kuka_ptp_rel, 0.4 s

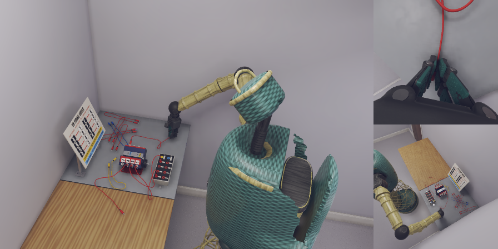R joints 99 76 44 95 89 51 -34, 604 -633 29, 2 0 -100, 80 -61 1, 9. Torso joints 809. Base. Camera 56 934 1534, 21 -73 -65, -94 -34 8

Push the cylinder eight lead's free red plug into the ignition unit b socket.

PTP_REL {A1 6.55, A2 7.53, A3 1.33, A4 13.57, A5 -21.55, A6 -2.24, A7 21.99}
GRIP(0.0)
